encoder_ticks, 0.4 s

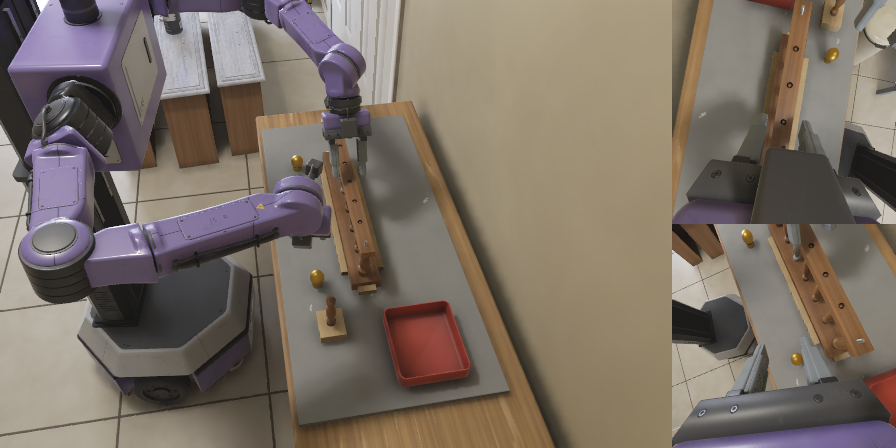R joints 115 82 60 109 95 82 -88, 458 -305 156, 5 50 -86, 100 -9 0, 46. L joints 87 7 91 71 75 75 139, 544 -132 148, 6 -46 -89, -99 -13 0, 46. Torso joints 638. Base. Camera 487 -1022 988, 2 66 -75, 100 -3 0
3360,2980,2731,3290,3132,2986,1041,46,3035,2129,3082,2861,2906,2897,3625,46,638,0,0,2048

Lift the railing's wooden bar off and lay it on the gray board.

3360,2980,2731,3290,3132,2986,1041,46,3011,2105,3074,2835,2893,2867,3637,46,638,0,0,2048
